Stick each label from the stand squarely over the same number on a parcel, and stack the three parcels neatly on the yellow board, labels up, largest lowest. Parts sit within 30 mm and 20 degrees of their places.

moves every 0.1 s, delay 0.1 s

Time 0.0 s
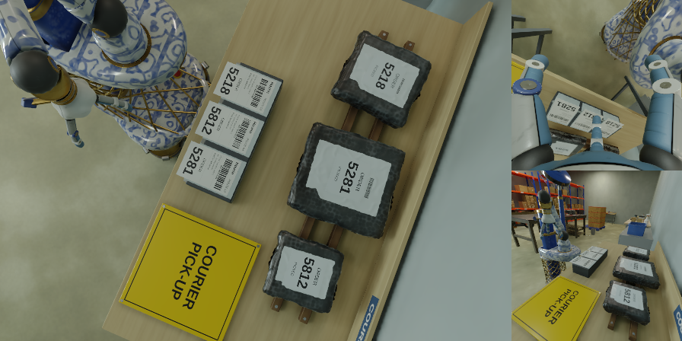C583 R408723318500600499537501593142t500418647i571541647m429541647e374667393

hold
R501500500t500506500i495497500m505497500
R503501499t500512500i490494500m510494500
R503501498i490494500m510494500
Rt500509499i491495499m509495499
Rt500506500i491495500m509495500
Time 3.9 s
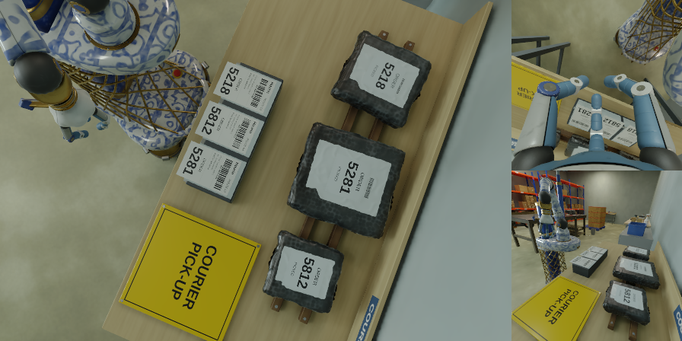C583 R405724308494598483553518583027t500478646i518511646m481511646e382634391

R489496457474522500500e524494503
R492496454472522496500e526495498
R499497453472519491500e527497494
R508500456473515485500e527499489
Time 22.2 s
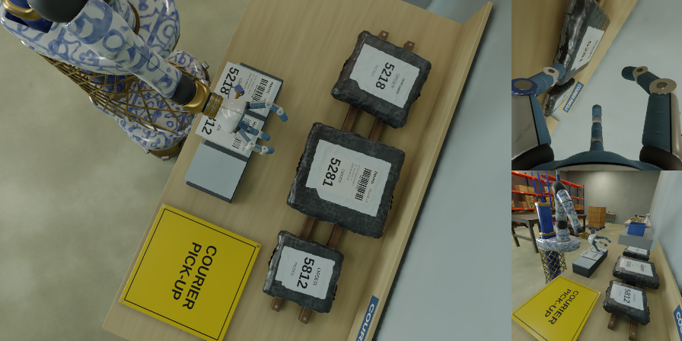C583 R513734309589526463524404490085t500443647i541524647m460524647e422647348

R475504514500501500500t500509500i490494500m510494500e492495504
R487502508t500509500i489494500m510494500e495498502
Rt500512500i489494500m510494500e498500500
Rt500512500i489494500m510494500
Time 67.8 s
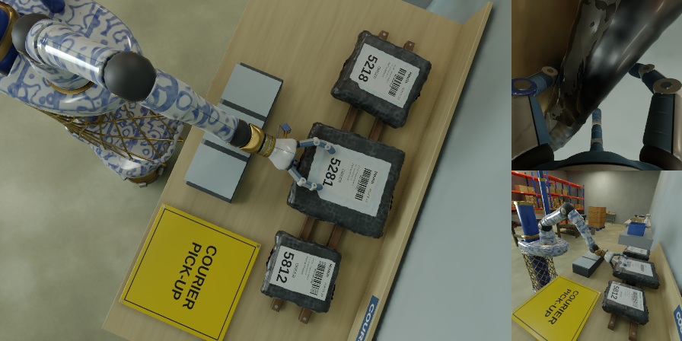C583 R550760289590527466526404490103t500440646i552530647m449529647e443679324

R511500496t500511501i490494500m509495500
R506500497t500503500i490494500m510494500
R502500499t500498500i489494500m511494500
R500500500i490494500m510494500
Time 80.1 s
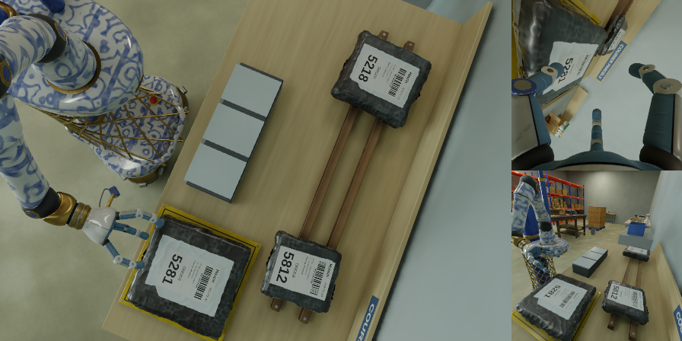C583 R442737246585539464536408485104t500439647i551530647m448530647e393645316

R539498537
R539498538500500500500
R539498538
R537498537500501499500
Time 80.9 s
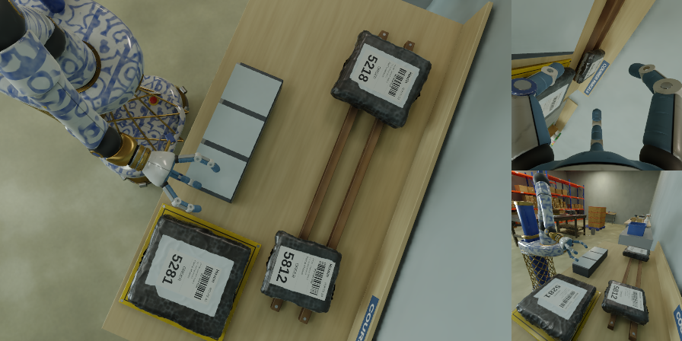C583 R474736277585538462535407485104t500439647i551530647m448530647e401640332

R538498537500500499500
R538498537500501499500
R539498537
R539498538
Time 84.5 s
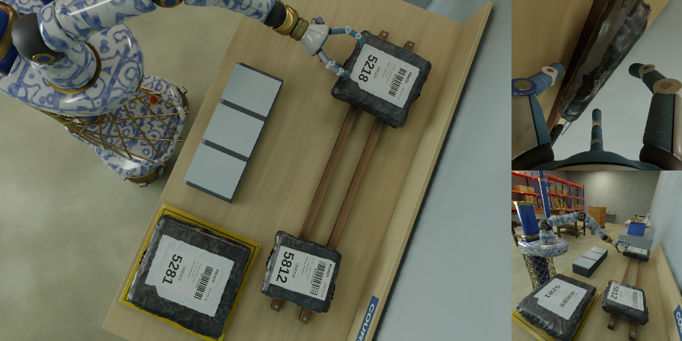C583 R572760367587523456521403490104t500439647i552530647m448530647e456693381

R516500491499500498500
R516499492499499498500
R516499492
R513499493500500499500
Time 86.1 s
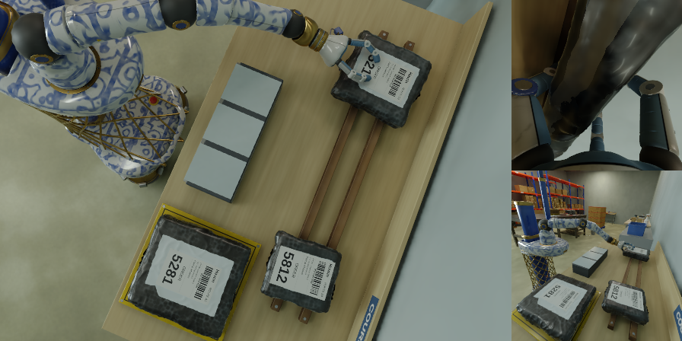C583 R585760361588520456518402491068t500441647i529518648m472518647e460708376

Rt500527497i476485487m524485487
Rt500536492i465478477m535478477
Rt500536491i467476476m533476476
Rt500538490i472475478m529475478
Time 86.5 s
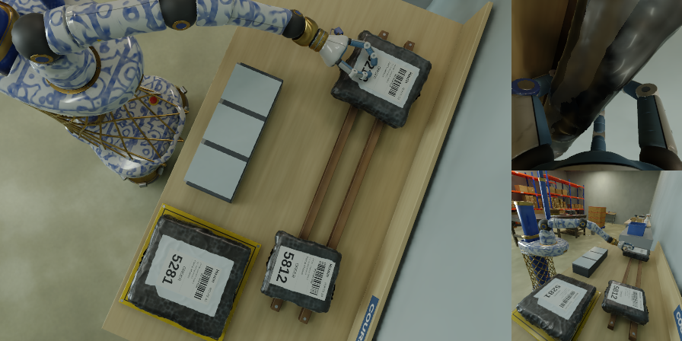C583 R585760360588519456517402491050t500449646i517517644m483517644e460708376

Rt500536490i480476482m518477483
R500500500500500501500i483477484m517476484
R499495500499500499500i484476484
R499489500498500497500
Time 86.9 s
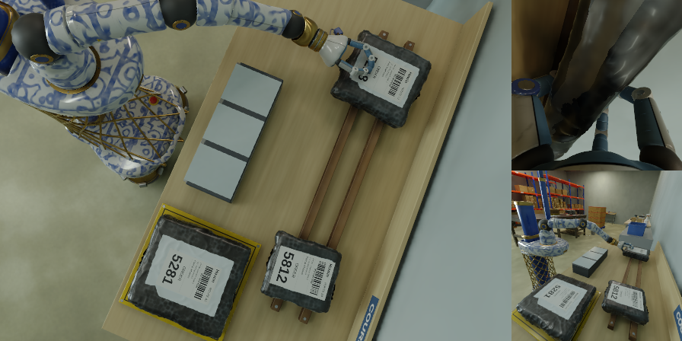C583 R585760361588518456516402492041t500450646i506517640m494517640e460708377

R499484500498500495500
R498480500497500494500
R498476500496500493500i482479482m516479483
R497472501497500493500
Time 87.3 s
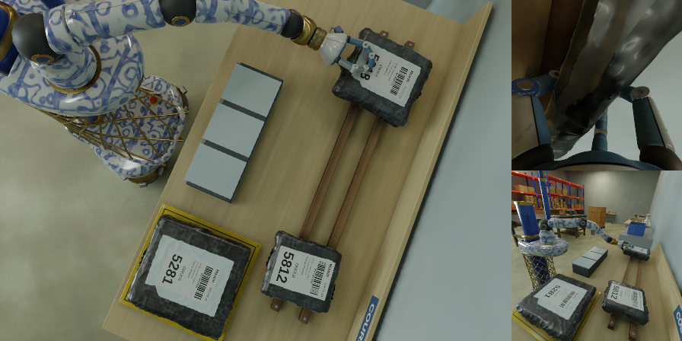C583 R584754361589510456509401496038t500449645i507514641m496514640e459704378

R496465502498500494500
R494459502498500495500
R491458499498500496500
R486462493498500496500
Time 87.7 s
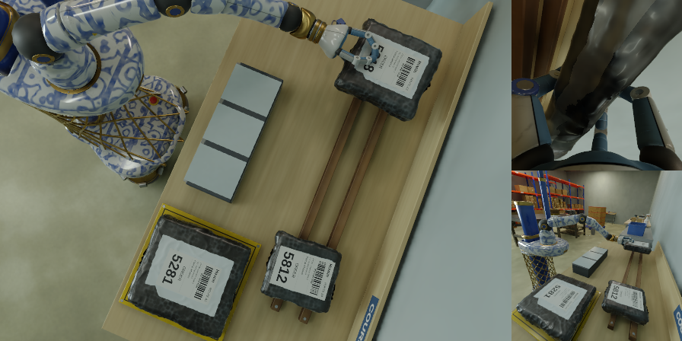C583 R582741362590504456503400498038t500449645i506514641m496514640e457696379

R478472481
R470484470
R466492464
R465497463
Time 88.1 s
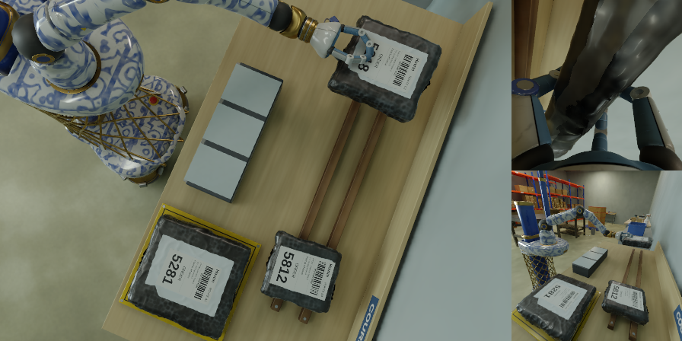C583 R572729353590501456501400500038t500449645i506514641m496514640e450676375

R465499462
R464499462499500499500
R464499462
R464499462500500499500
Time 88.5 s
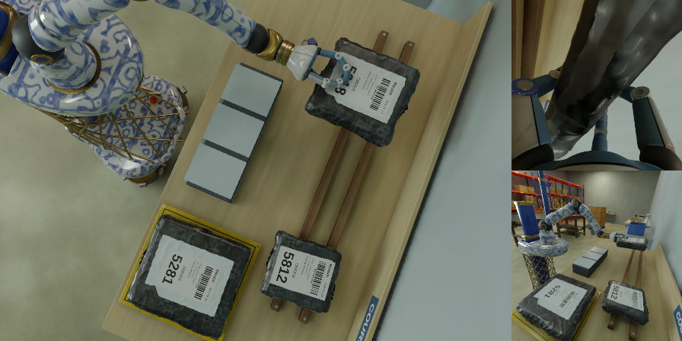C583 R558729339590500457501400500038t500449645i506514641m496514640e447668371

R465499461
R465499462
R465499462
R465499463
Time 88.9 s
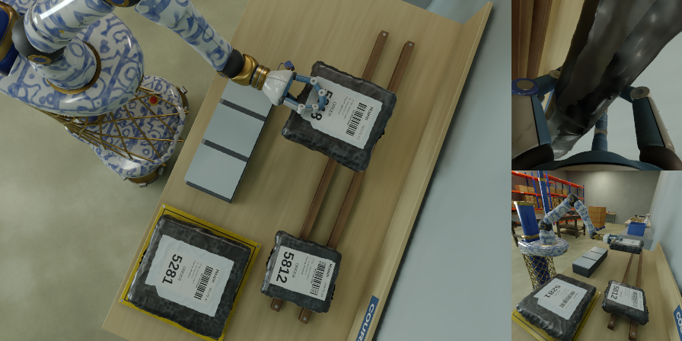C583 R543729323590501457501400500038t500449645i506514641m496514640e442661363

R465499463500500500500
R464500462
R464499462499500499500
R465499462
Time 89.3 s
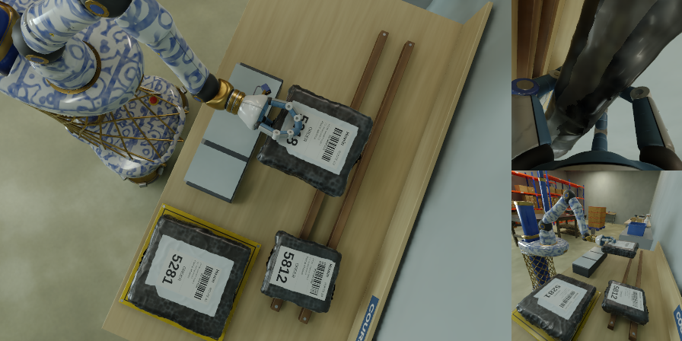C583 R528729307591502458502400499038t500449645i506514641m496514640e437657355

R465499462500500499500
R464499462
R464499463
R464498463499500499500
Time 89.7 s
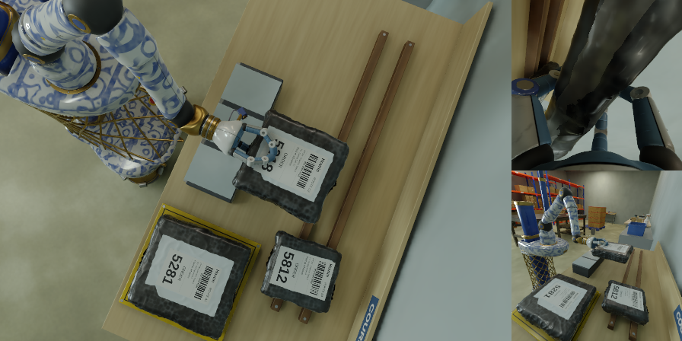C583 R513729292591502458502400499038t500449645i506514641m496514640e434654346

R465498463
R465499463500499499500
R465499463
R465498464
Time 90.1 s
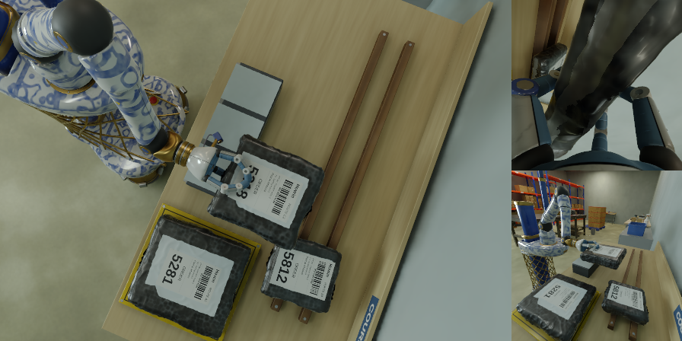C583 R498729275591502459502400499038t500449645i506514641m496514640e430654335

R465498464
R465499464499500499500
R465498463
R465498464e493511476
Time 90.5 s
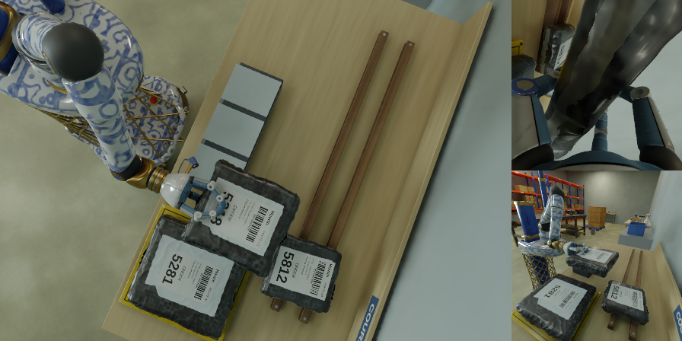C583 R483729260592503460502400499038t500449645i506514641m496514640e425656325

R465498464
R465499464500500499500
R465498463
R465498464
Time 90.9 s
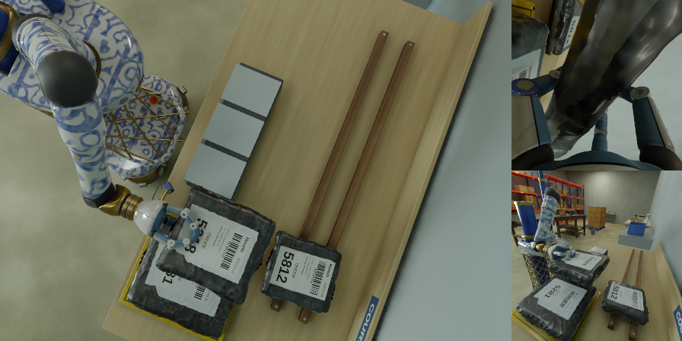C583 R468729244592503461503400499038t500449645i506514641m496514640e421661314

R465498465499500498500
R465498465
R471499470499500499500e488515480
R478499478e492512485
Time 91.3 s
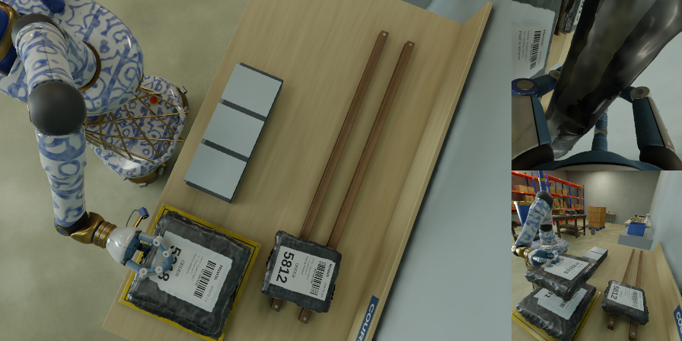C583 R453729228592502461502400499038t500449645i506514641m496514640e415667303

R489498489
R496498496
hold
hold
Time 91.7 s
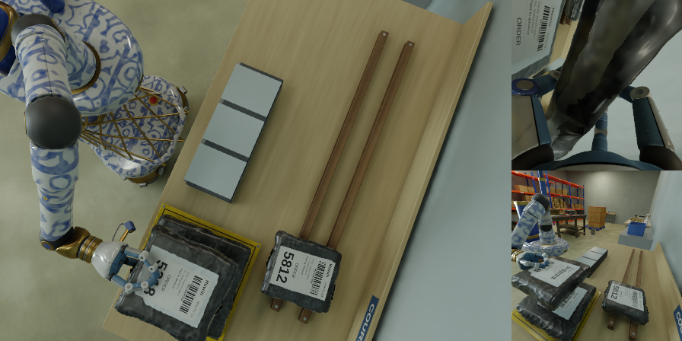C583 R447729222592503461503400499038t500449645i506514641m496514640e412670299

R500498501i482479483
hold
R500497502
hold
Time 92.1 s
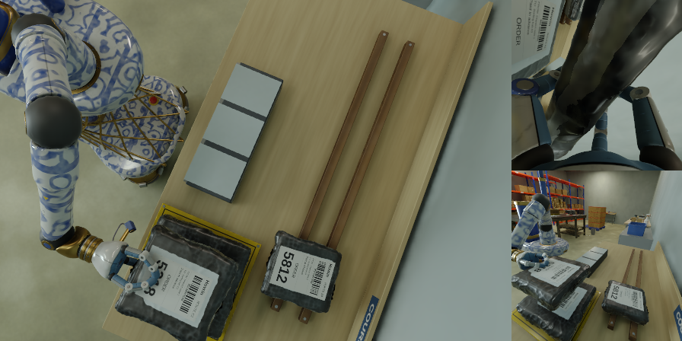C583 R447729222592503461503400499038t500449645i506514641m496514640e412670299

hold
hold
R501510501501499502500
R503522501503498505500
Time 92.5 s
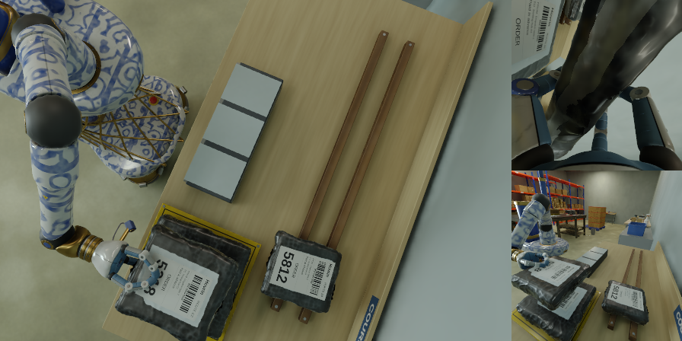C583 R447729222592503461503400499038t500449645i506514641m496514640e412670299

R503524501503499506500
R502520501502500505500
R501517501502500504500
R500514500501500504500
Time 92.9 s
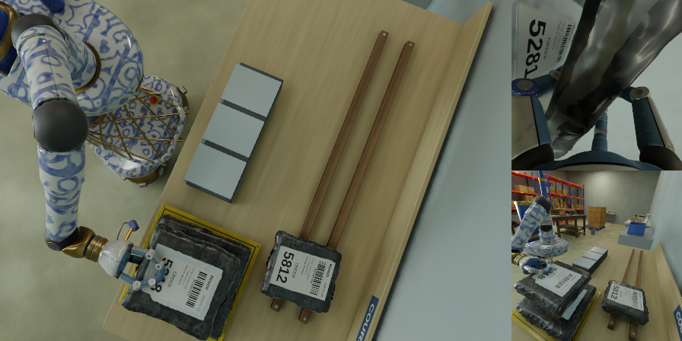C583 R448739222592513463512401495038t500449645i506514641m496514640e414673298

R499512500501500503500
R499510501501500502500
R500506501
R500501501500500500500
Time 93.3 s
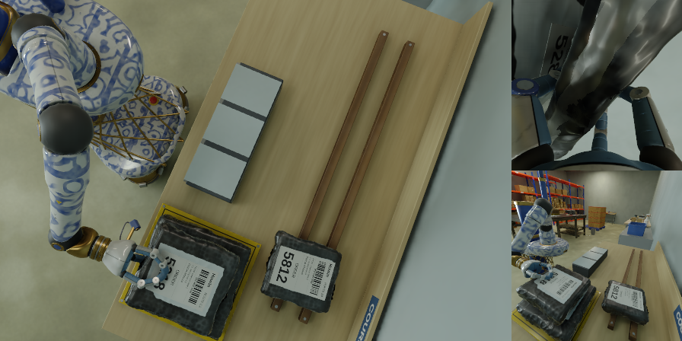C583 R448746222591519463518402493038t500449645i506514641m495514640e415675297

hold
hold
R501498500500500501500t500529495i486484488m514487488
R502496499501500502500t500510500i495494497m505494497
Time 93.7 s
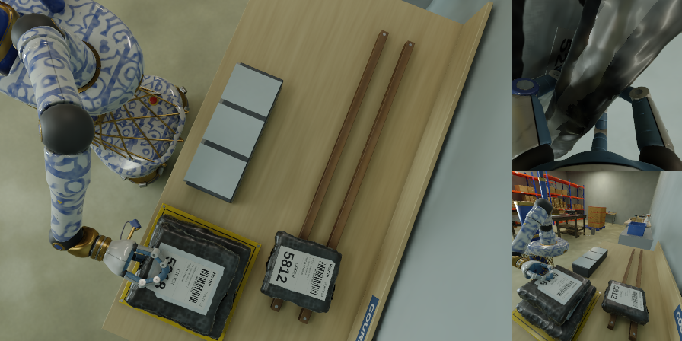C583 R448746222591520463519402492038t500449645i506514641m495514640e416676297

R502495499501500502500t500499500i501500500m499500500
R502496500501500502500t500499500i501501500m499501500
R501497500501500502500t500499500i502501500m499501500
R501498500501500503500i502502500m498502500
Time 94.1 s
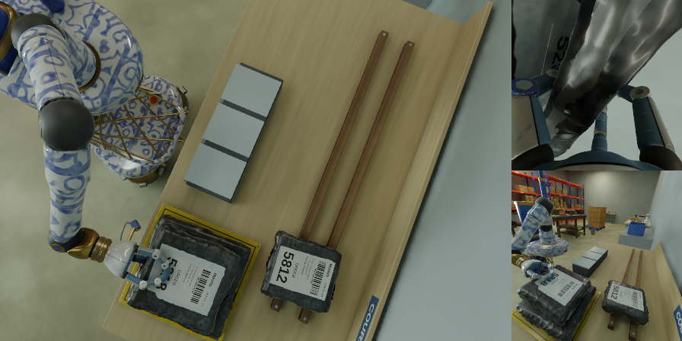C583 R449745222590524464522403491042t500445646i508514642m494514641e416674299

R500498500502500505500t500498500i507503501m492503501
R500499500503500507500t500493500i521507503m477507504e506495508
R499500501503500508500t500486500i533511504m466511505
R498499501503500508500t500483500i535513504m464513504
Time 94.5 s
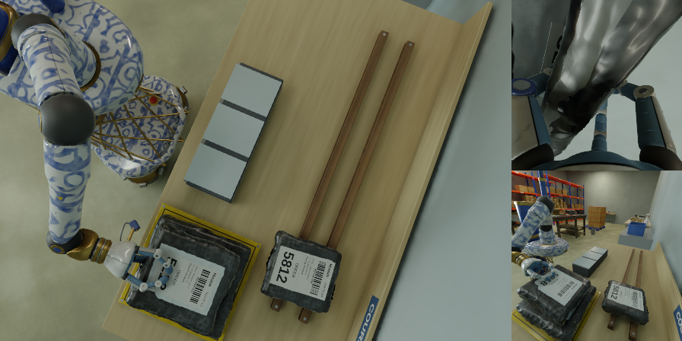C583 R449745222588531465529405488054t500440646i515517643m486517642e418672301

R493499503502500506500t500483499i526510502m473510502
R486500505502500505500t500484498i515506500
R481502507
R477503509t500486496m497501500
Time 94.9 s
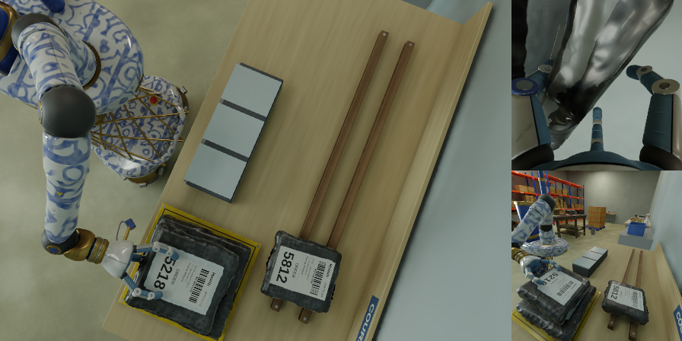C583 R447745223585540466537408486107t500431648i549530647m451529647e418669303

R475502510t500485496
R476499510t500485495i501500500
R480488509t500485495e495490505
R483476507t500489496e494485510
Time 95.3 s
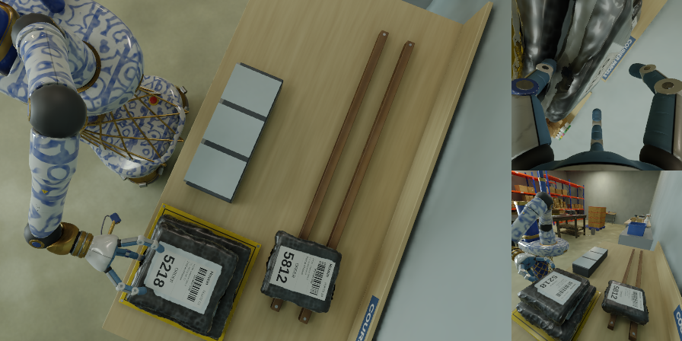C583 R437744227585540466538409485112t500427648i552530646m448530647e415667303

R488470505t500506501
R491472504t500511503
R496483502t500512503
Rt500509501
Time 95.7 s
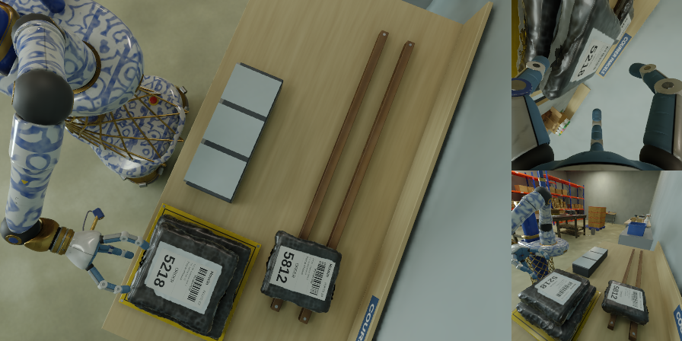C583 R431733229584541466538409485116t500423645i552530647m448530647e412660308

Rt500506500
Rt500505500
Rt500504500
Rt500505500
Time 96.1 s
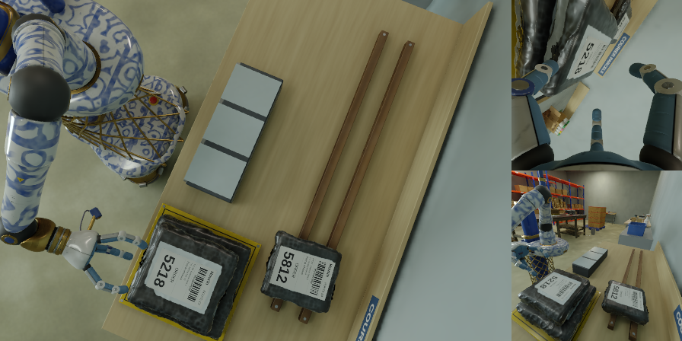C583 R431732229585541466538409485109t500432646i552530647m448530647e411659308

R500500499t500505500
R500501499t500505500
hold
hold
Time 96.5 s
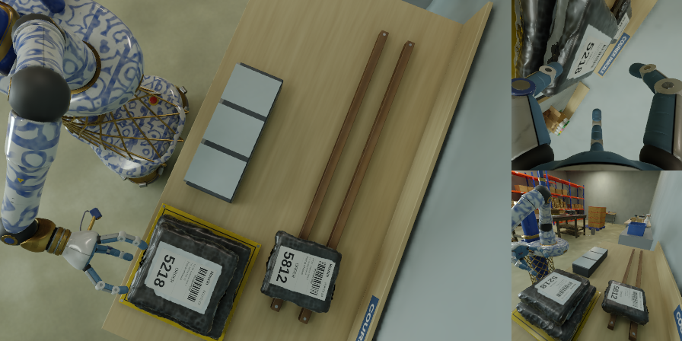C583 R431732229585541466538409485106t500438646i552530647m448530647e411659308

hold
R509490501500501500500i499499500
R520482502500503500500t500506500i491494500m508495500
R534486504500504500500t500501500i498499500m501499499
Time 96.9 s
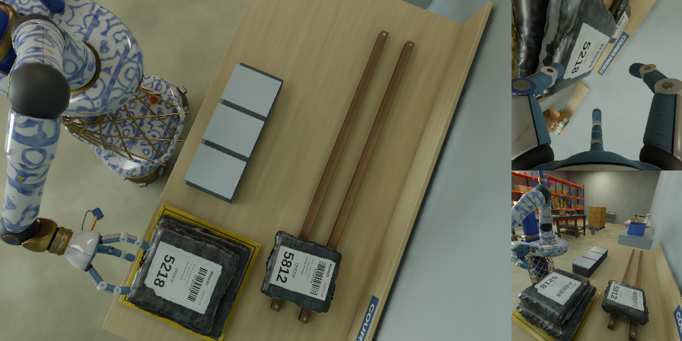C583 R434729229584541465538409484104t500440646i552530647m448530647e412658309

R544495505500505500500t500506500i492495500m507495500e518492525
R549499505500506500500t500499500i503502500m498501500e520495525
R550499505500507500500m498501500e518495525
R549499506500507500500e517497524
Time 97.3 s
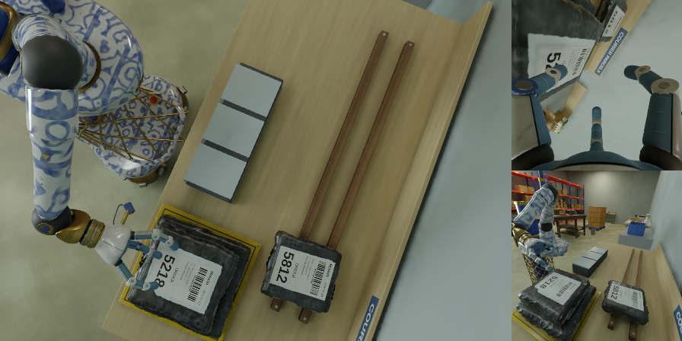C583 R453727231581541459537409481094t500444646i547527647m452527647e418654320

R549500506500506500500
R550500506500506500500
R549500505499507500500
R549499505499507499500
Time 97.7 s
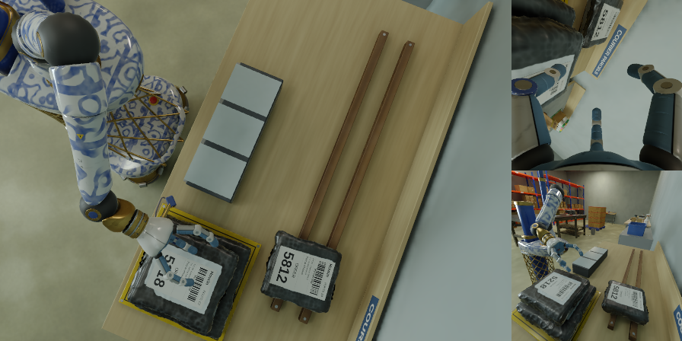C583 R474727233577541452535409478099t500442646i550529647m450529647e425654329

R550499505500506499500e519508517
R549499505500506500500e520511517
R549500505499506500500
R549499505499506500500
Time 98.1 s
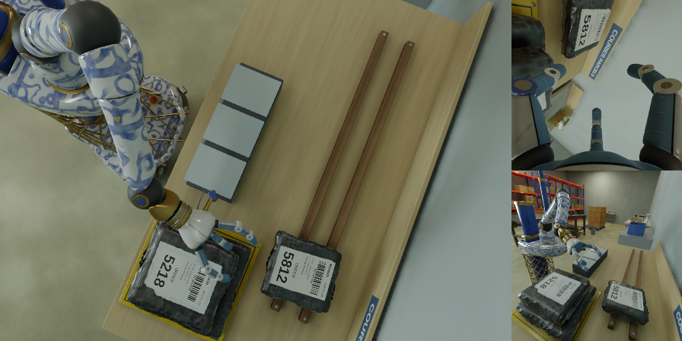C583 R496727236573541445532409475099t500442646i550529647m450529647e433657336

R547499505500506500500
R539500504500505499500
R529499503499504499500
R515500501
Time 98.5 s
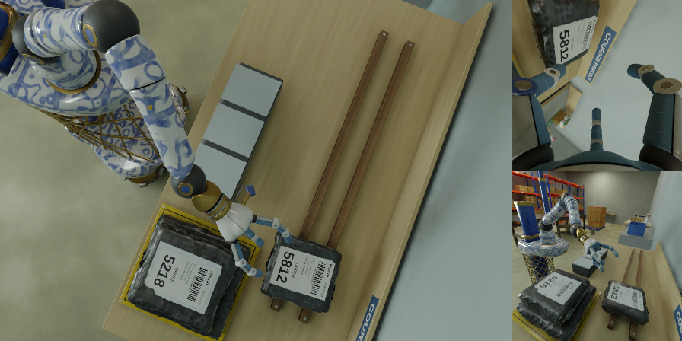C583 R514727237568540439530409473099t500442646i550529647m450529647e439662340

hold
hold
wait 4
R499499499
hold
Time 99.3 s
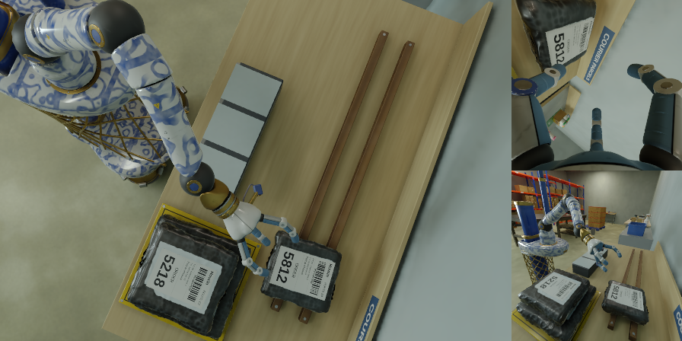C583 R516727238568540438529408473099t500442646i550529647m450529647e441664341

hold
hold
R501514500499500499500
R501528500498500498500e521526507
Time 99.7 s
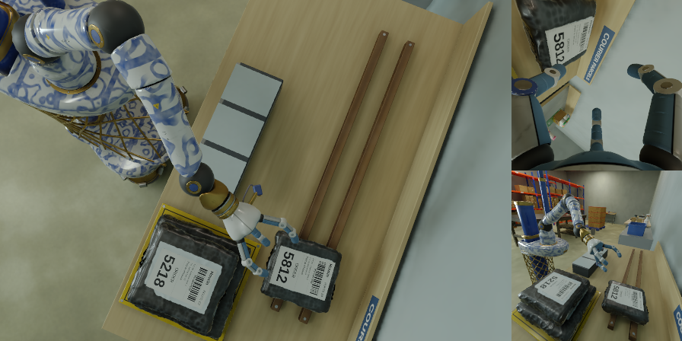C583 R516727237568539438529408473099t500442646i550529647m450529647e441664341

R502536500497501497500
R501537501497501497500
R500536500497500497500
R501536500497500497500
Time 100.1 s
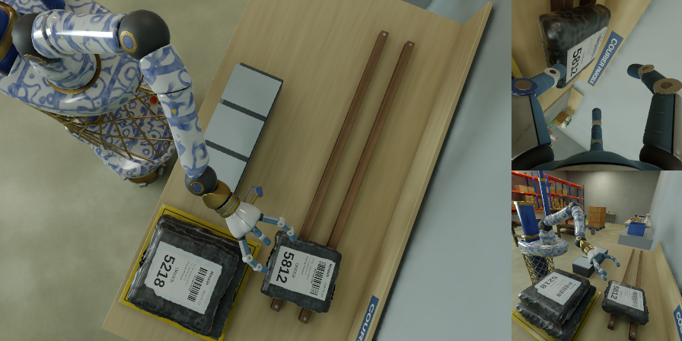C583 R517742238569535436525406476100t500442646i550529647m450529647e450677343

R501531499
R501527499499501499500
R501525499499500499500e509527501
R502522499499500499500e508526500
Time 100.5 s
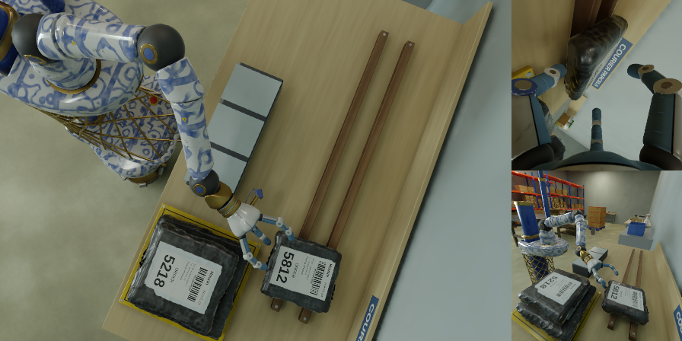C583 R517756237569531435523405478100t500442646i550529647m450529647e455689343

R505513495499500499500e503516496
R509504491499500499500
R511501490
R511499490499500499500
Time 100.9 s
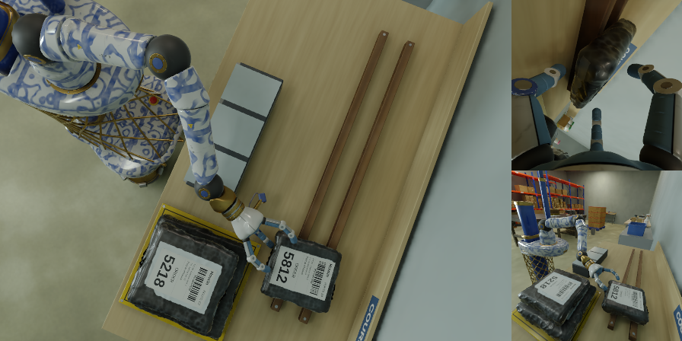C583 R520761234570529435521404480100t500442646i550529647m450529647e457697341

R511499489
R511500489499500499500
R511500490
R510499490t500504500i498498500m502499500
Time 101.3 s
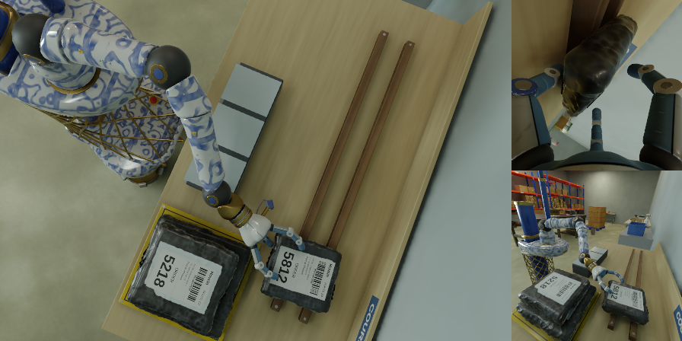C583 R525760230570528435520404481100t500442646i550529647m450529647e457701337

R509499491t500510500i493496500m507496500
R508499493t500503500i490494500m510494500
R505499496t500499500i489494500m510494500
R501500499t500496500i490494500m510494500
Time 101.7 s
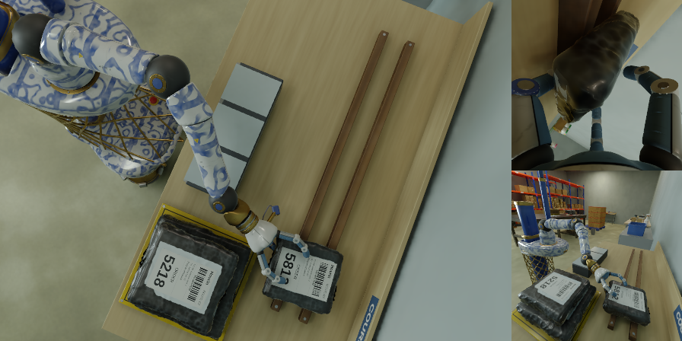C583 R529760226570527434520404481086t500446646i543525647m457525647e456704333

R499501500i490494500m511494500
R499501500i490494500m511494500
R500502500i489494500m511494500
Ri489494500m511494500
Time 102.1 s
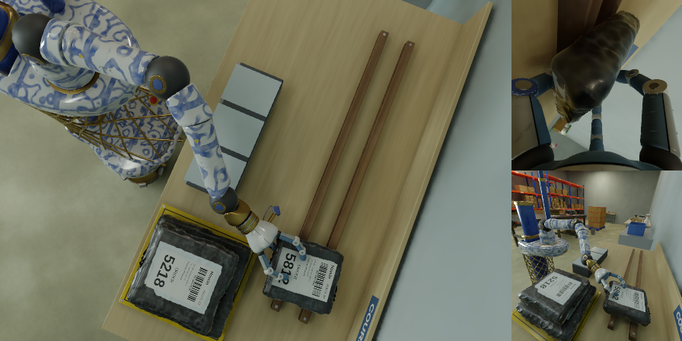C583 R529761226570527434520404481070t500443646i532518647m469518647e456704332

Rt500502500m507496500
Rt500512500i491494496m510494496
R499502500500500500500t500526497i478486488m522486488
Rt500537492i467479477m533479477
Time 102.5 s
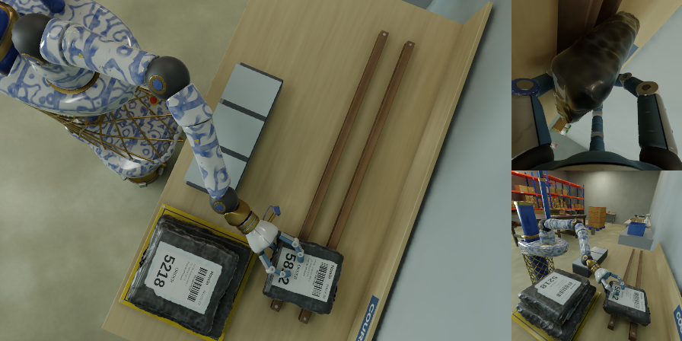C583 R529761226571527434520404481053t500449646i521516645m480516645e456705333

R500501500t500536490i468477476m532477476
Rt500535490i474476479m526476479
R500501500i481477483m518477484
Rt500533490
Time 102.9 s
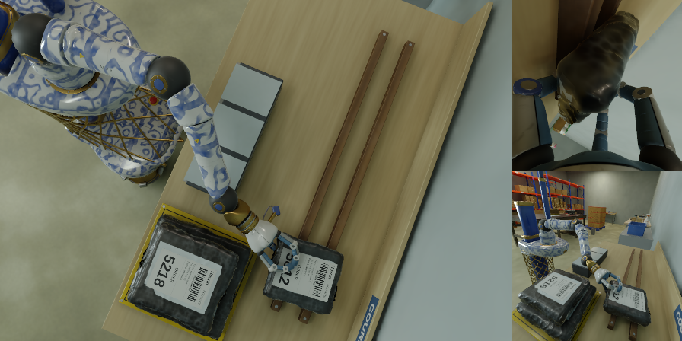C583 R529761226571526434518403482038t500454646i507517640m495516640e456706333

R500500500501500501500i480476482m516476484
R500495500499500499500
R499489500497500497500
R499484501496500496500
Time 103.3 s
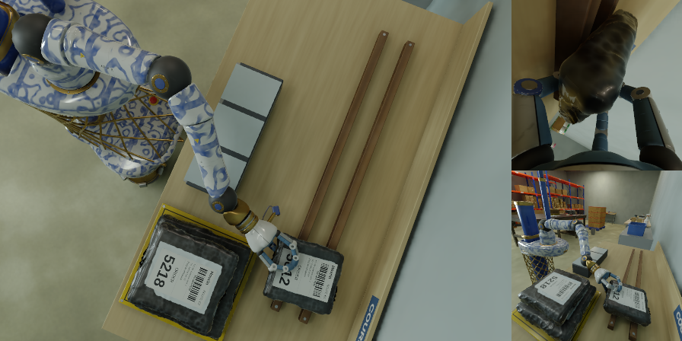C583 R529760226571523434517403484037t500454646i506516641m495516641e456706333

R499481502496500495500m517478482
R498479502496500495500e503499509
R498475502495500495500
R498467503495500495500
